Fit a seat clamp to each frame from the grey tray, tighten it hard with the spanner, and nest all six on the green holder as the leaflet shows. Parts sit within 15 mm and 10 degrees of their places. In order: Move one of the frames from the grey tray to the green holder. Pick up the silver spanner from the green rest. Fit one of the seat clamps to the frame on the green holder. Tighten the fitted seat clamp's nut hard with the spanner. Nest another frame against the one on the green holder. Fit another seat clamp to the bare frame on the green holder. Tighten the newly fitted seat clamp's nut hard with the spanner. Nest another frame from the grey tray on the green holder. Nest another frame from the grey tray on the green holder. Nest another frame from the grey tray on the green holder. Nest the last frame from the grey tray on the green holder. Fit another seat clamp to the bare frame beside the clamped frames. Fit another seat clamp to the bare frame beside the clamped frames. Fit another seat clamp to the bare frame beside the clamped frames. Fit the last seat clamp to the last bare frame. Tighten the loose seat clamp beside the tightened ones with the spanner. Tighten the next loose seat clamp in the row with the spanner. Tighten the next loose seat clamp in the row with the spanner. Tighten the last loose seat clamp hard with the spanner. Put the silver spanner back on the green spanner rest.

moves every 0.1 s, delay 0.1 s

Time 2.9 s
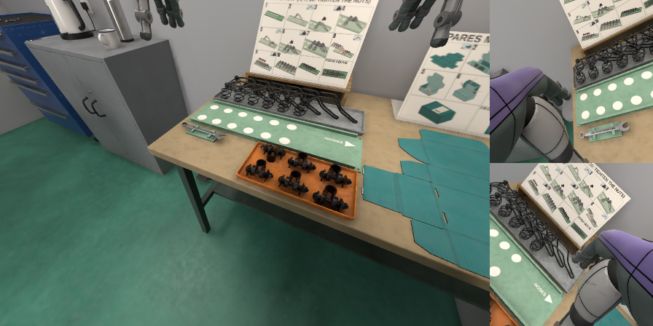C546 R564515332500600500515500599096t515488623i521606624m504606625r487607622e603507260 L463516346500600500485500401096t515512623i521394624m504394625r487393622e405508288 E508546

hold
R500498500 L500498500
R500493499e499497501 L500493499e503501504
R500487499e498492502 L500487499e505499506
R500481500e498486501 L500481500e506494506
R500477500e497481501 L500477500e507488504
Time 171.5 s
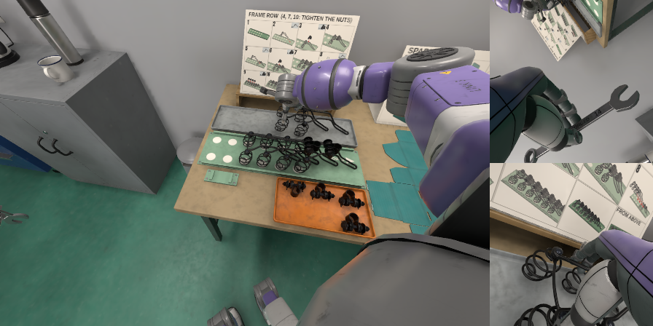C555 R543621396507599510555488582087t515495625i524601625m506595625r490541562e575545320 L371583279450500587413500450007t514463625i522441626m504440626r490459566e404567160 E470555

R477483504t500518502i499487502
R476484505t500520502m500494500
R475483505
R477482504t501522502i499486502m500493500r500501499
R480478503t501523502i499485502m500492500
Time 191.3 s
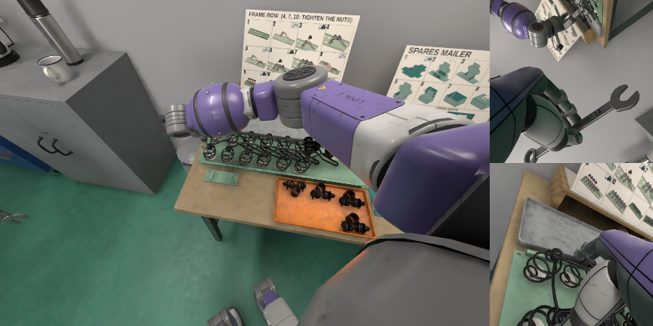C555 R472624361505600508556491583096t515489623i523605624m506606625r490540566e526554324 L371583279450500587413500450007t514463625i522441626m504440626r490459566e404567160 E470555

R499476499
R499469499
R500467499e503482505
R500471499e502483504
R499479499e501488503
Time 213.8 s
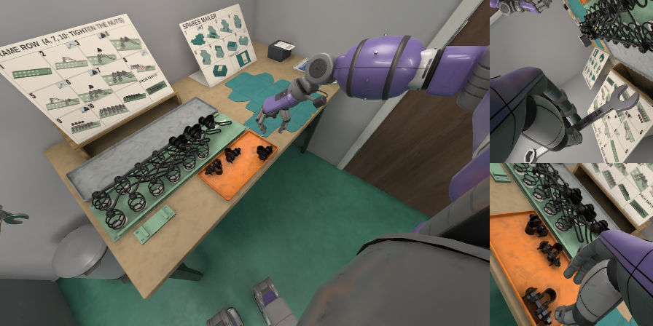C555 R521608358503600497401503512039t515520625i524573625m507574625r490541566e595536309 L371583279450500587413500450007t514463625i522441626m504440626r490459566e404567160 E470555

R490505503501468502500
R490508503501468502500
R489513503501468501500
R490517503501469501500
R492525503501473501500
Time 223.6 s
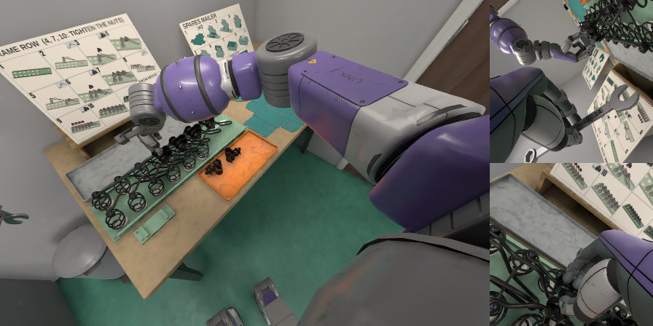C555 R428613339507600495423508564017t515533623i523565625m506566624r490540565e516542324 L371583279450500587413500450007t514463625i522441626m504440626r490459566e404567160 E470555

R502516500t500490502
R502516500t500490502m500504501
Rt501489503i500505501
R503512500t501488503m500505502
R503507500t501487503i501506501m500506502e501499501
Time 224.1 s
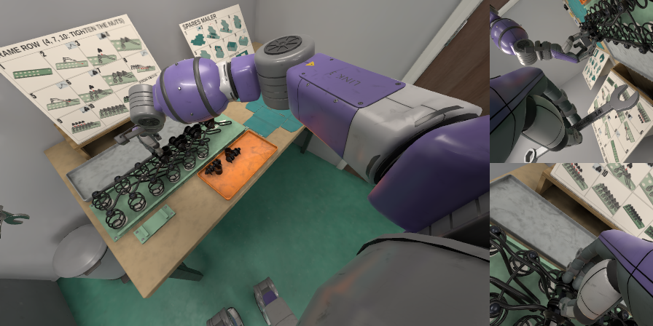C555 R427613339506600495423508564019t514531623i523565625m506565624r490540566e515543324 L371583280450500587413500450007t514463625i522441626m504440626r490459566e404567161 E470555

R502499500t501485503i501506501m500506502
R502490500t500493501i501507501m500506502
R501485500t500493501m500506502
R500486500t499500500i500501500m500502501
R500494500t500505499i499497500m500498499
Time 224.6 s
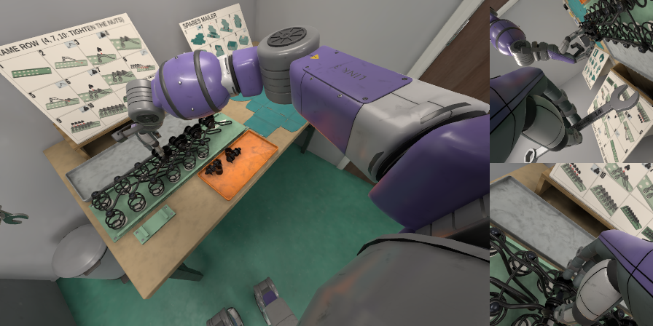C555 R428610338507600495423508564037t515520625i524572626m506571626r490540566e517540325 L371583279450500587413500450007t514463625i522441626m504440626r490459566e404567160 E470555

Ri499496500m500496499
Rt500504499
hold
R501500500500499500500t500498500i500503500m500503500
R504499501500497500500t500495500i500505500m500506500
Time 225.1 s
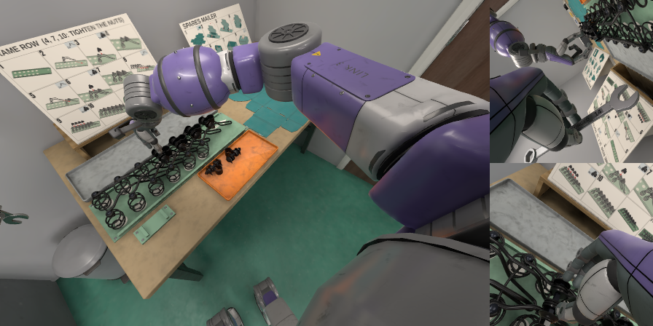C555 R428608339507600495423508564029t515525624i524568626m506568626r490540566e517539325 L371583279450500587413500450007t514463625i522441626m504440626r490459566e404567160 E470555

R509498503500493501500
R519498507500486501500m500503500
R528499510499479501500
R535499513499473502500e540497508
R538500514499470502500
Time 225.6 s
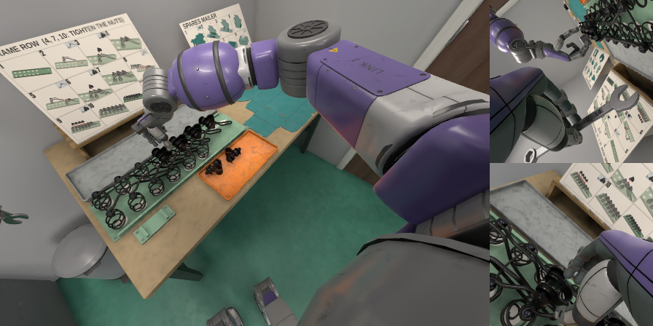C555 R435607341507600496412508548039t515520624i524573626m506574626r490540566e527539327 L371583279450500587413500450007t514463625i522441626m504440626r490459566e404567160 E470555

R541500515500469502500
R541501514500469502500
R541501514499469502500
R540502514499469502500
R540505515499469502500
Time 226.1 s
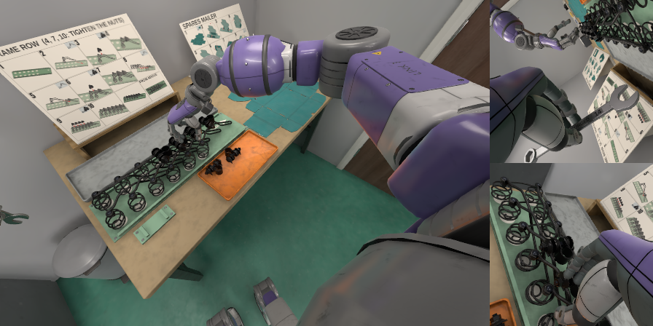C555 R456607348504600499400504495039t515520624i524573626m506574626r490540566e545542329 L371583279450500587413500450007t514463625i522441626m504440626r490459566e404567160 E470555

R541508514499469501500
R540514514499469501500
R539522513500470502500e492511499
R530530510499476501500
R520533506500484500500
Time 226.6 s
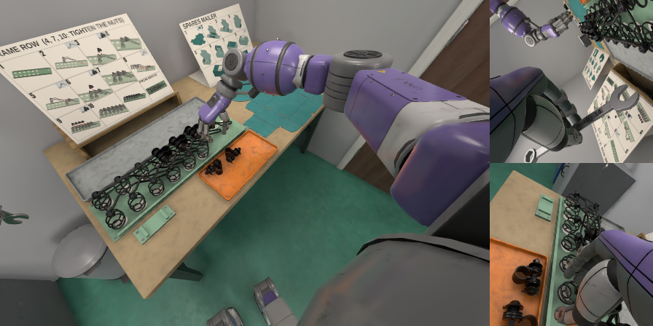C555 R476613356500600500418500443039t515520624i524573626m506574626r490540566e549549327 L371583279450500587413500450007t514463625i522441626m504440626r490459566e404567160 E470555

R510529503500492499500
R503519501
R501510500
hold
hold
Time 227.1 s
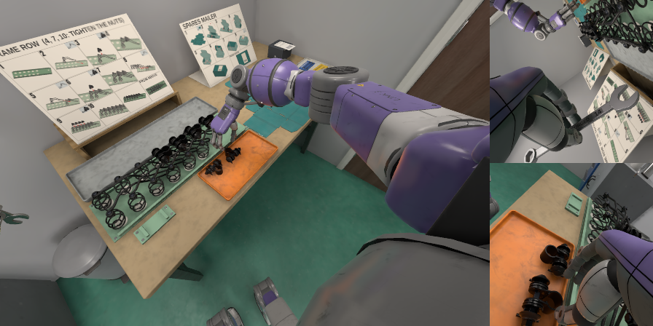C555 R482625358500600500427500432039t515520624i524573626m506574626r490540566e543555326 L371583279450500587413500450007t514463625i522441626m504440626r490459566e404567160 E470555

R500500500500499500500
hold
R499500500500500500500
hold
R500505500
R500510500
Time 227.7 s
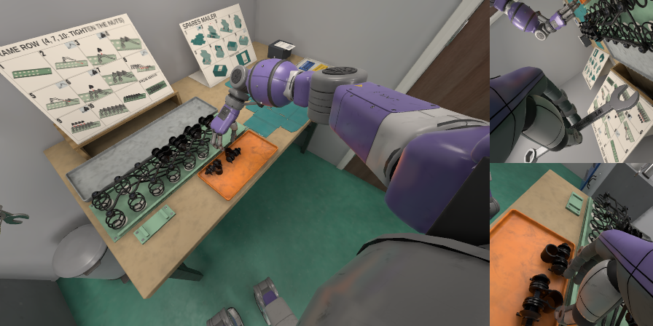C555 R482625358500600500427500432039t515520624i524573626m506574626r490540566e542555326 L371583279450500587413500450007t514463625i522441626m504440626r490459566e404567160 E470555

R500518499
R499522499
R499521499
R500514500
R500507501
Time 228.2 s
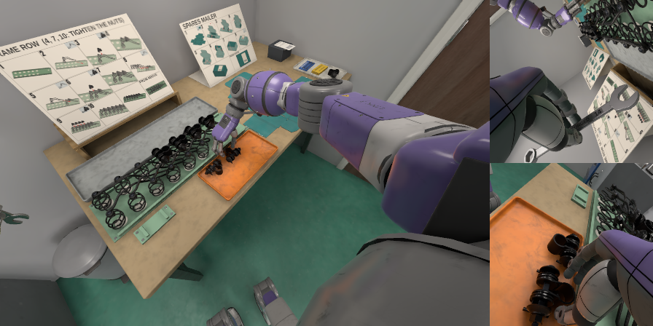C555 R481635357500600499427500432039t515520624i524573626m506574626r490540566e538559324 L371583279450500587413500450007t514463625i522441626m504440626r490459566e404567160 E470555

hold
R500502500501499500500
hold
R501501500
hold
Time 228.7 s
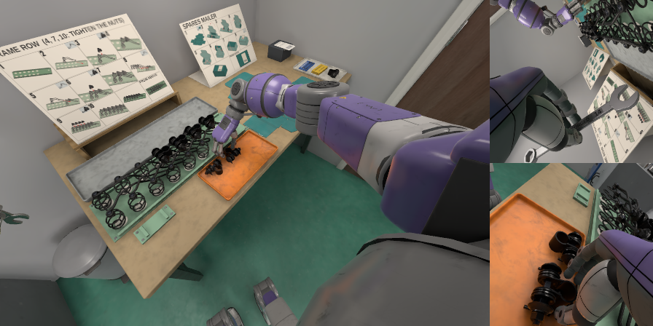C555 R481635358500600500428500431039t515520624i524573626m506574625r490540566e537560323 L371583279450500587413500450007t514463625i522441626m504440626r490459566e404567160 E470555

hold
Rt500504500i500496499m500498500
Rt500506500i500493499m500495500
Ri500494500
Rt500505500i500496500m500496500
Rt500504500i500496500m500496500
R500501500t500499500i500495500m500496500
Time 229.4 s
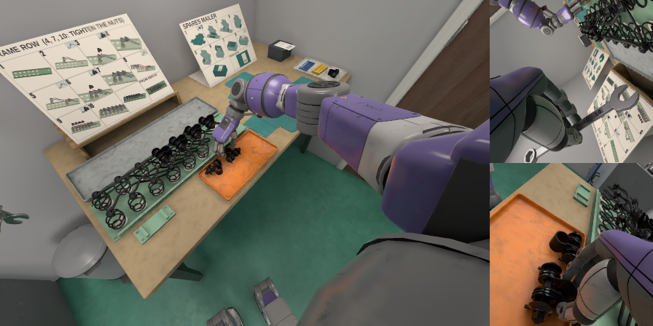C555 R481635358500600500428500431028t515525624i524567625m506569625r490540566e537560323 L371583279450500587413500450007t514463625i522441626m504440626r490459566e404567160 E470555

Ri500499500m500496501
Rm500496501
Ri500501500m500496501
Ri500501500m500495500
Rm500495500
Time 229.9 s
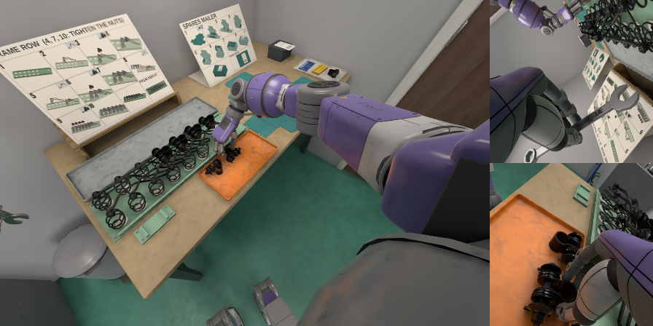C555 R481635358500600500428500431026t515524625i524566626m506564625r490540566e537560324 L371583279450500587413500450007t514463625i522441626m504440626r490459566e404567160 E470555

Rm500497500
Rt501511498i499494499m500497499r500500499
Rt502521494i499489497m500493496r500500497
R501500500t502528491i498487496m500489495
R500494500t502525492m500489495r500500497
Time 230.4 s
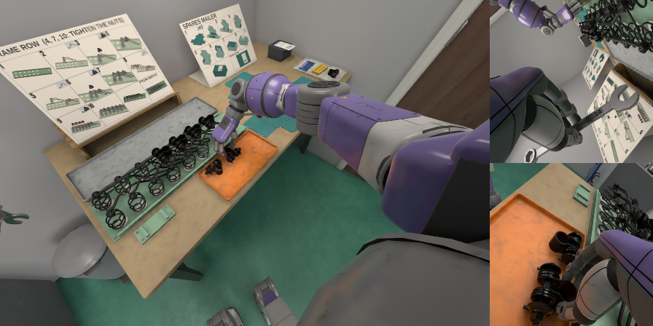C555 R481635358500600500428500431023t515525624i523565625m506561625r490540565e537560323 L371583279450500587413500450007t514463625i522441626m504440626r490459566e404567160 E470555

R499485500500501500500t502525492i498487496m499489495r500500497
R497470500500502500500m499488495e516483507
R494458498500504500500r500500497e521476508
R487452494499511500500e523475507
R478453490499518500500m500489495r500501497e522477505
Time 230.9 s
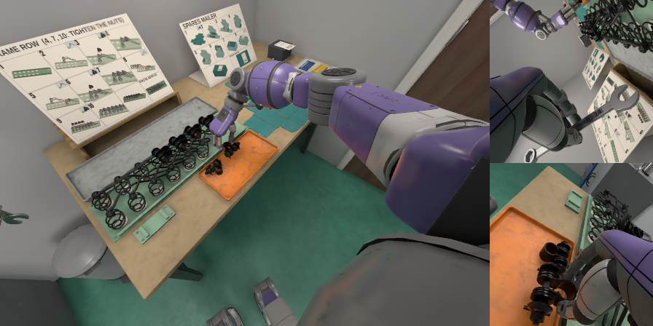C555 R480624357500600501426500433020t515527624i524565625m506560625r490540560e543554326 L371583279450500587413500450007t514463625i522441626m504440626r490459566e404567160 E470555

R468460485500524500500e518480504
R461468482500530500500e511481503
R458478481499533500500r500501498e502483503
R457485481499534500500e493482503
R458494480500533500500e485483504
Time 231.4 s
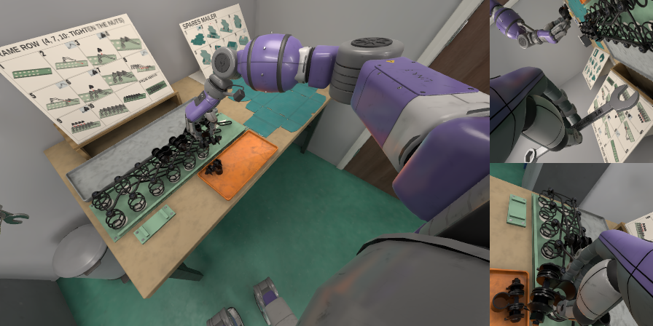C555 R466607351501600501406501467020t515527624i524564625m506560625r490541557e550543328 L371583279450500587413500450007t514463625i522441626m504440626r490459566e404567160 E470555

R459496481500532501500r500501499
R461500481500530501500e473496501
R459500482500531501500e466504499
R458503482500533500500e458509496
R457504482501534500500e452511492
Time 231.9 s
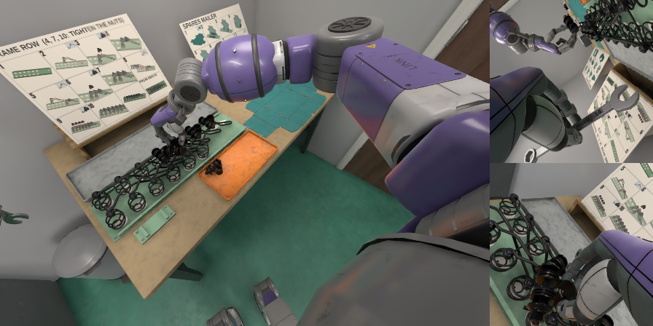C555 R442604340501600499404501529020t515527624i524564625m506560625r490543555e538538329 L371583279450500587413500450007t514463625i522441626m504440626r490459566e404567160 E470555

R458505483501533501500e448511488
R461509483501530501500
R473512488501522500500
R484513493501513499500
R494511498500506499500
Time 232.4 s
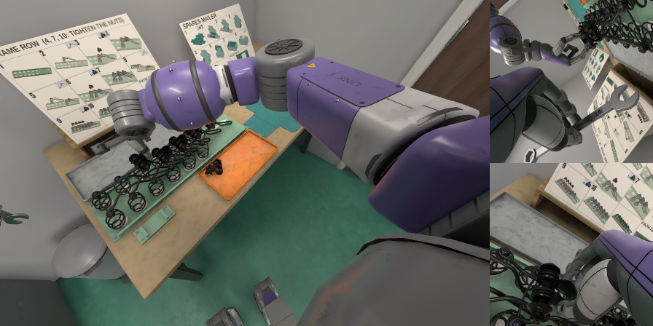C555 R423607331500600500431500573020t515527624i524564625m506560625r490543555e514544323 L371583279450500587413500450007t514463625i522441626m504440626r490459566e404567160 E470555

R499505500500502500500
hold
hold
hold
R501505500499501502500
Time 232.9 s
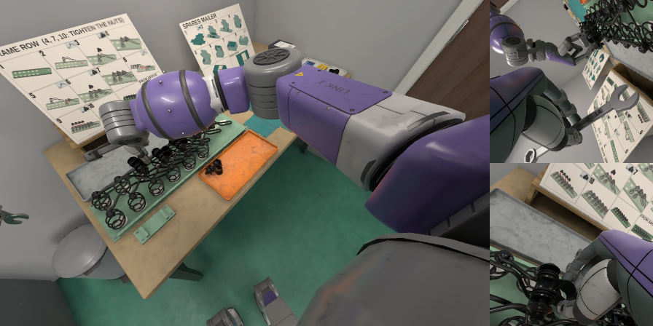C555 R421610331500600500436500576020t515527624i524564625m506560625r490543555e511546321 L371583279450500587413500450007t514463625i522441626m504440626r490459566e404567160 E470555

R502510501498502504500
R502513501498502504500
R501512501
R500510500
R500507500500500501500
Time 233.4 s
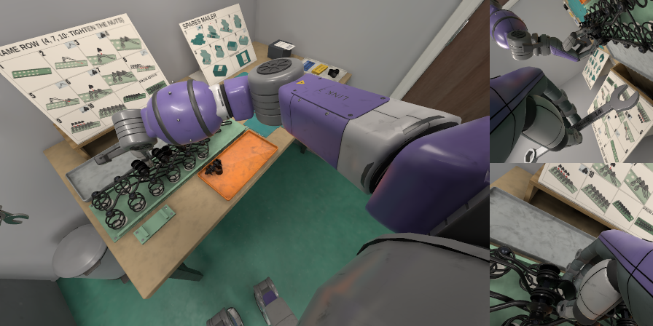C555 R422615331496600498437499578020t515527624i524564625m506560625r490543555e513550321 L371583279450500587413500450007t514463625i522441626m504440626r490459566e404567160 E470555

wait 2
R500502500
hold
Rt502519495i498490497m500492497
Rt500507499i499497499m500497499
Rt500499500i500501500m500501500
Rt500499500i500501500
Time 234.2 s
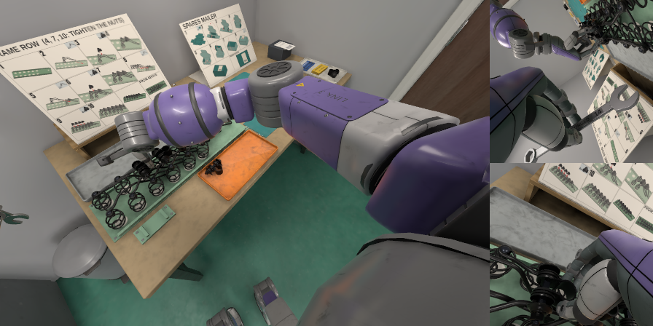C555 R421616331495600498437499578022t515526624i524565625m506561625r490543555e513551321 L371583279450500587413500450007t514463625i522441626m504440626r490459566e404567160 E470555

Rt500499500i500502500m500502500
Rt500498500i500502500m500502500
Rt500495500i500506500m500508500r500499502
Ri500504500m500509500r500499505
Rt500499500m500507500r500498508
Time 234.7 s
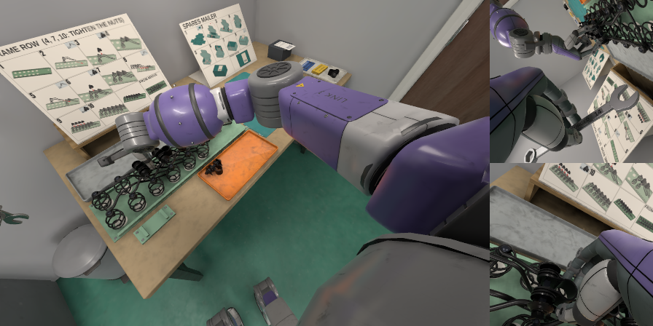C555 R422617331495600498437499578031t515522624i524570625m506566625r490542556e513551321 L371583279450500587413500450007t514463625i522441626m504440626r490459566e404567160 E470555

Rr500498506
Rr500499505
R500496500r500500503
R500490499
R498481498499498499500e498486503
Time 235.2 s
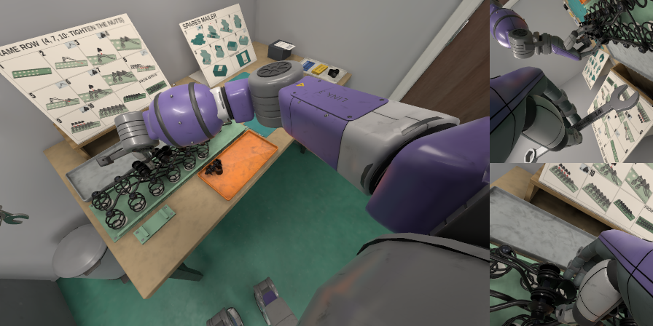C555 R422616331495600498437499578034t515522624i524571625m506571625r490540565e513551321 L371583279450500587413500450007t514463625i522441626m504440626r490459566e404567160 E470555

R495477496499496497500r500500501e495481502
R491482491499491495500
R488493486498487493500
R489498488498488493500
R492499492498492495500
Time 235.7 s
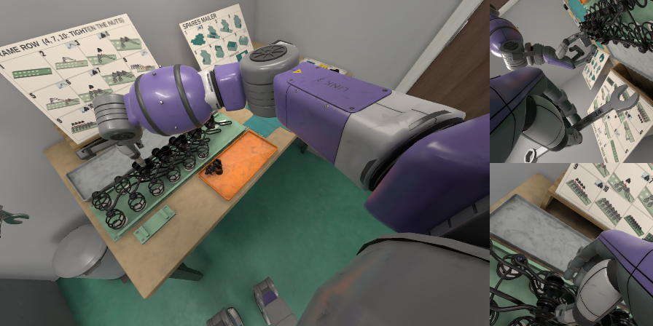C555 R418608326504600495427506568034t515522624i524571625m506571625r490540566e510545321 L371583279450500587413500450007t514463625i522441626m504440626r490459566e404567160 E470555

R496500497499496498500
hold
hold
hold
R501504500t500501500i500499500
R501508500500501500500t501511498i499495499m500496499r500500499
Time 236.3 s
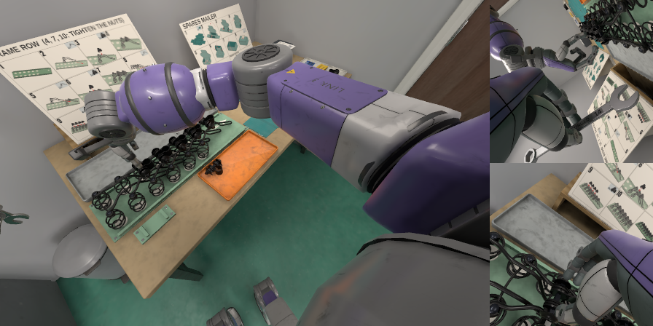C555 R416608325507600494424509564034t515522624i524571625m506571625r490540566e506544319 L371583279450500587413500450007t514463625i522441626m504440626r490459566e404567160 E470555

R501511500t500503500i500498500m500498500r500499500
R501511500t500507498i500496499m500497499r500500499
R501512500t501516495i499491498m500492498r500500498
R500512500t500501500i500499500m500499500r500501500
R501512500t501506499i500497500m500497500r500500499
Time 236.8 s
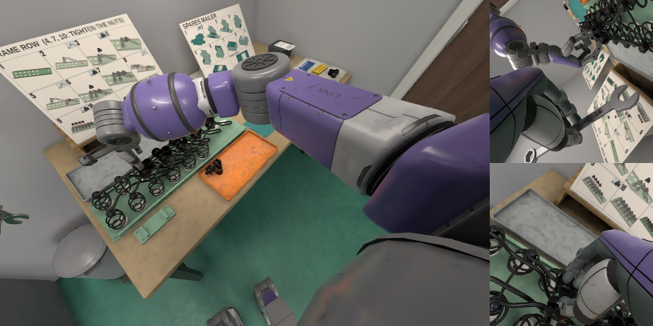C555 R417613325506600494424508565019t515531623i523565624m506567624r490540565e506547319 L371583280450500587413500450007t514463625i522441626m504440626r490459566e404567160 E470555

R501515500t500493502i501505502m500502502r500500502
Rt500493502m500503502
Rt500492502i500507501m500504502
R503510499t500491502i500508501
R503506499i500509502m501506503
R502497499t501490502i501509502e501494502
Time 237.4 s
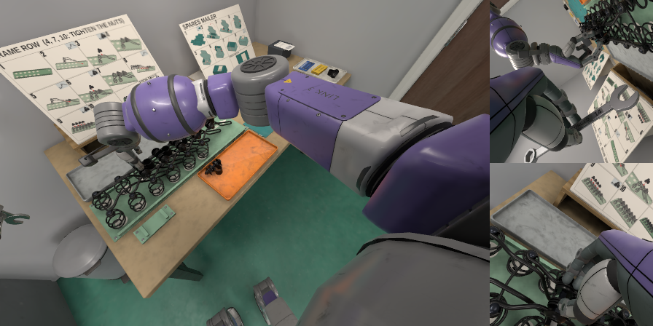C555 R416613326506600495424508565020t515530623i523565624m506566624r490540566e506548319 L371583280450500587413500450007t514463625i522441626m504440626r490459566e404567161 E470555

R501489500t501492502m501505503
R500486500i501507501
R500487500t500501500i499500500m500500499
Rt500505498i499496499m500498498
Ri500495499m500497498
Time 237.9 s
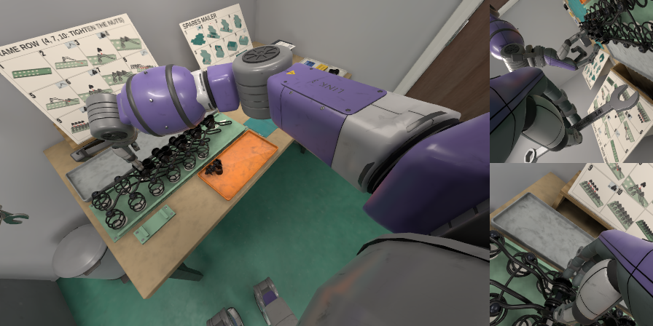C555 R417609325507600494424509565037t516520626i524574626m507571627r490540566e507544320 L371583279450500587413500450007t514463625i522441626m504440626r490459566e404567160 E470555

Rt499503499
R500500500i500498500
R501500500500501500500t500496500i500504500m500504500
R504499501501504500500t500495500i500505500m500506500
R509499502501507500500
R518499503501514500500
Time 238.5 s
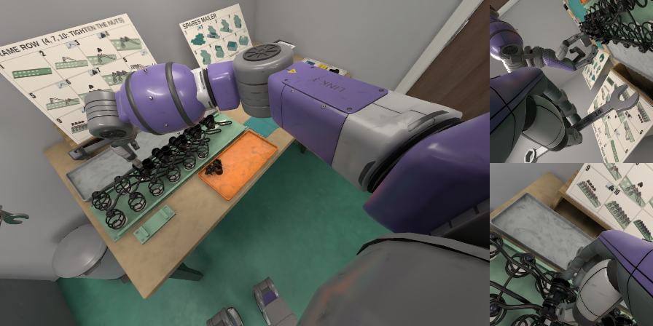C555 R417608325507600495426508567035t515522624i524572625m507572625r490540566e507544320 L371583279450500587413500450007t514463625i522441626m504440626r490459566e404567160 E470555

R526499505501521500500
R532500506501527500500e513498506
R535500506501530500500
R537500507502531500500
R537500506502531499500
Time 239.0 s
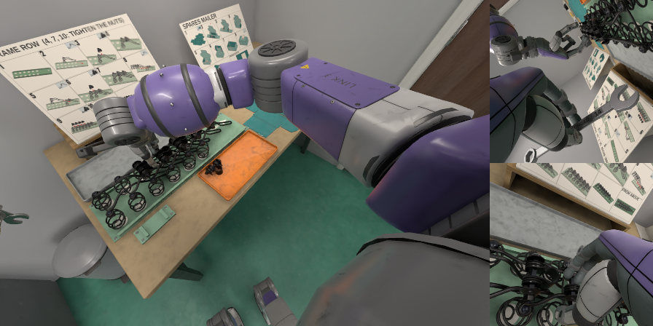C555 R431608328503600494457507590039t515520624i524574625m507574625r490540566e514544323 L371583280450500587413500450007t514463625i522441626m504440626r490459566e404567160 E470555

R538501507502532499500
R537501507502531499500e509503503
R537502507501531499500e509503503
R537502507501531499500e510506502
R537505506502531499500e510503502
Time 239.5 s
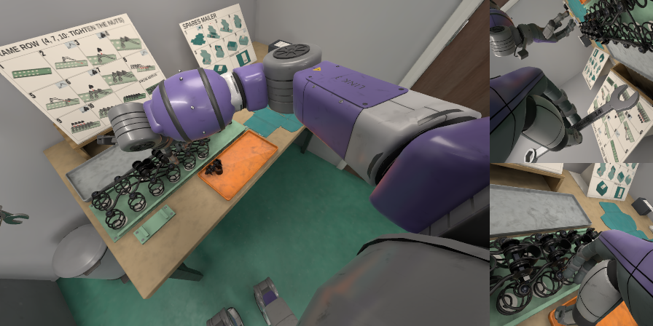C555 R450608331501600497512503599039t515520624i524574625m507574625r490540566e520546325 L371583279450500587413500450007t514463625i522441626m504440626r490459566e404567160 E470555

R538508506502532499500e508494503
R537514507502532499500e508495503
R535519507501530499500e510505501
R529529505501525499500e509516498
R521533504501518500500e506519496
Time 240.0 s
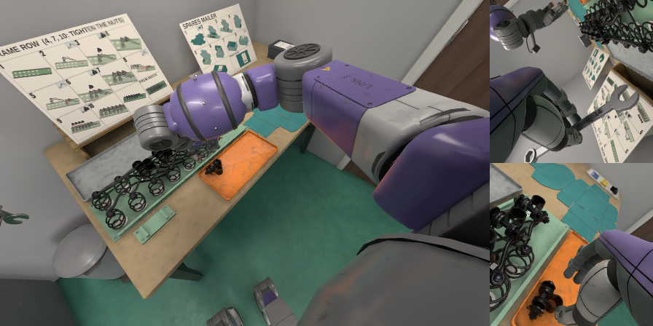C555 R469613335500600499562501578039t515520624i524574625m507574625r490540566e525547326 L371583279450500587413500450007t514463625i522441626m504440626r490459566e404567160 E470555

R511529502500509500500
R504518501500503500500
R501509499
R500504499
hold
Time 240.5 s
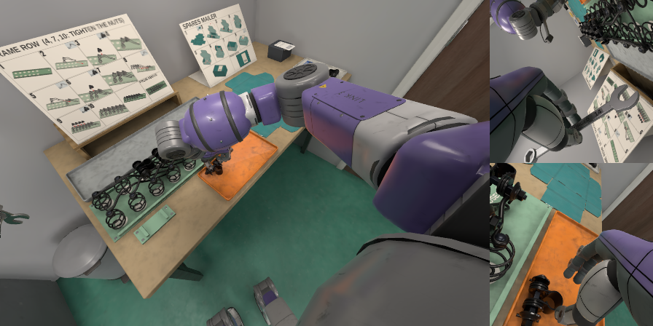C555 R475625336500600500575500566039t515520624i524574625m507574625r490540566e526554324 L371583279450500587413500450007t514463625i522441626m504440626r490459566e404567160 E470555

hold
R500504500
R500510500
R500518500
R500522500500499499500
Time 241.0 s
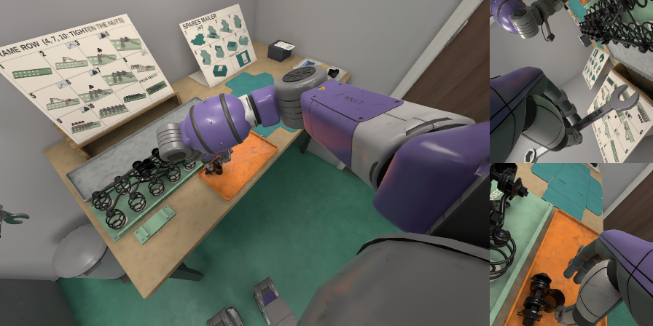C555 R475627336500600500575500566039t515520624i524574625m507574625r490540566e526555324 L371583280450500587413500450007t514463625i522441626m504440626r490459566e404567160 E470555

R500520500
R500514500
hold
R500502500
hold
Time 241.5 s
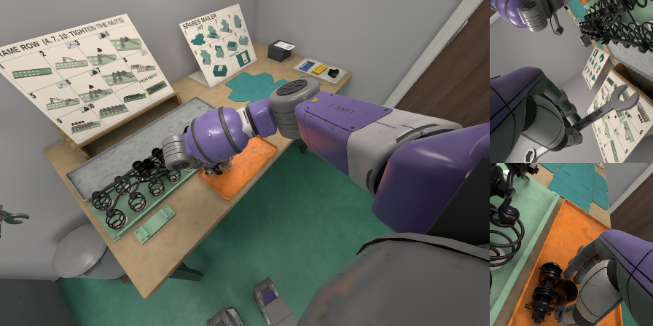C555 R475636336501600500574499567039t515520624i524574625m507574625r490540566e524559322 L371583279450500587413500450007t514463625i522441626m504440626r490459566e404567160 E470555

hold
Rt500503500i500497500m500498500
Rt500505500i500495500m500495500
Ri500495500
Rt500504500i500495500m500495500
Rt500504500i500495500m500495500
Ri500495500m500495500
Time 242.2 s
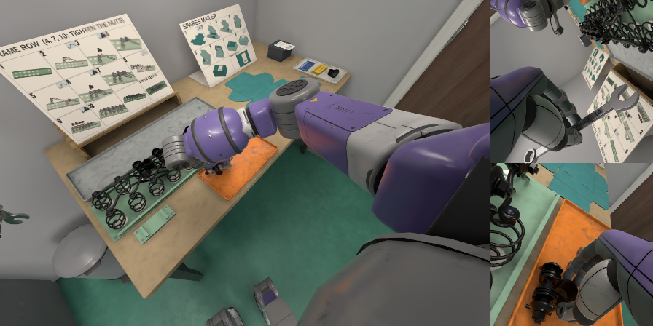C555 R475636336501600500574499567029t515525624i524568625m507569625r490540566e524560322 L371583279450500587413500450007t514463625i522441626m504440626r490459566e404567160 E470555

Rt500499500i500499500m500495500
Rm500495500
Rt500501500i499497500m499500500
Rt501513497i499493498m499497498r500500498
Rt502521495i499490497m499494497r500500497
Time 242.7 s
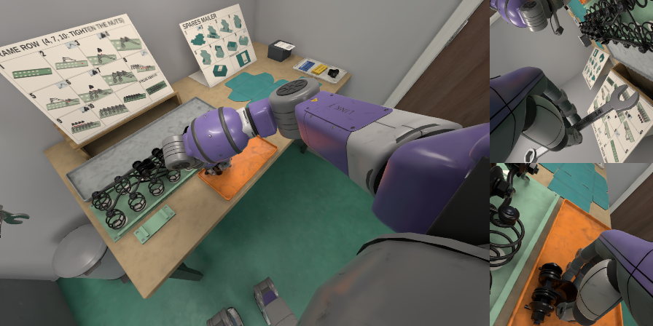C555 R475636336501600500574499567026t515524624i524566626m507563626r490540566e524559322 L371583279450500587413500450007t514463625i522441626m504440626r490459566e404567160 E470555

Rm500493497
R500499500i498489497r500500497
R500494500t502518495m500493498r500500497
R500486500m500492497
R498472499500499501500t502519494i498488496r500500497e503483507
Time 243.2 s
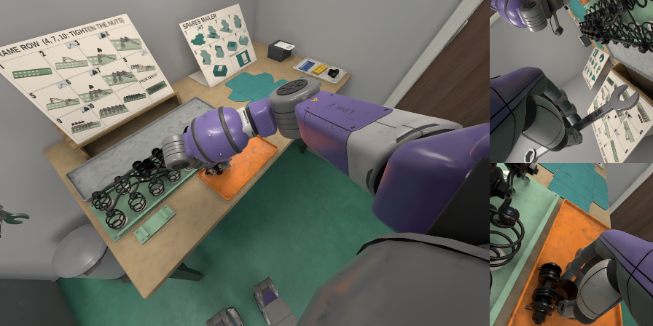C555 R475635336501600500574499567021t515528624i524565626m506563624r490540562e525559322 L371583279450500587413500450007t514463625i522441626m504440626r490459566e404567160 E470555

R495460498500497501500t502520494e503477509
R487453497500491500500t503521493i498487496r500501497e498474508
R478452494500485500500t503524492i498486496m499491496r500501497e490468506
R468457491500478500500t503525491m499490496e482464503
R460465488500473499500i497485495r500501498e478469499
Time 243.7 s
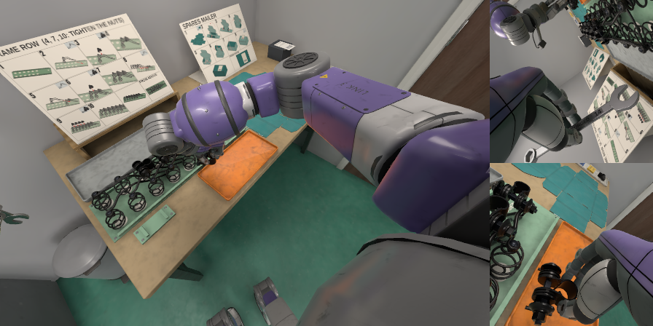C555 R470615335500600500566500576021t515528624i524565626m506563625r490541558e524547325 L371583279450500587413500450007t514463625i522441626m504440626r490459566e404567160 E470555

R455476486500469499500t503524492e476479496
R454485486500469500500i497484495r500502499e478486494
R454492487499468501500
R453496487499468501500
R452499486500467501500
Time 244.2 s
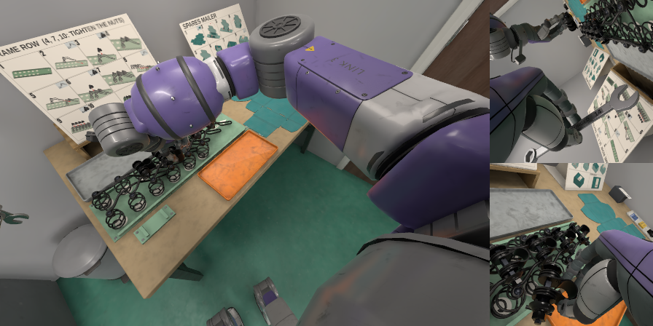C555 R447603328501600500517500598021t515528624i524566626m505562624r490543556e513536323 L371583279450500587413500450007t514463625i522441626m504440626r490459566e404567160 E470555

R452500486500468501500
R452502487500468501500
R454504487500468501500
R457507487500470502500
R461510489500473502500e485506490
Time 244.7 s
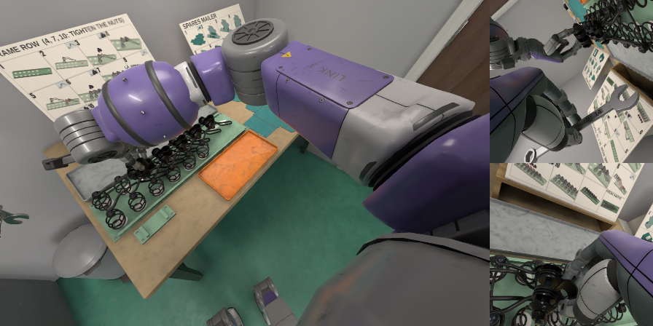C555 R425604321501600500465500594021t515528624i524566626m505562624r490544556e503537319 L371583279450500587413500450007t514463625i522441626m504440626r490459566e404567160 E470555

R474513493500482501500e489506492
R487512497500492501500
R496509499499497501500
hold
hold
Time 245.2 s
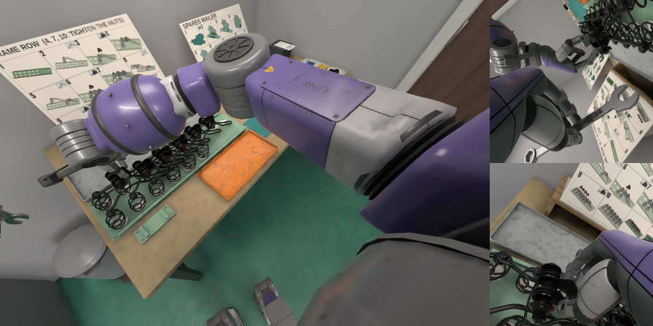C555 R410609317500600500436500577021t515528624i524566626m505562624r490544556e498540315 L371583279450500587413500450007t514463625i522441626m504440626r490459566e404567160 E470555

hold
R500505500498501503500
R501510500497501505500
R502514500497501506500
R501514500497501505500
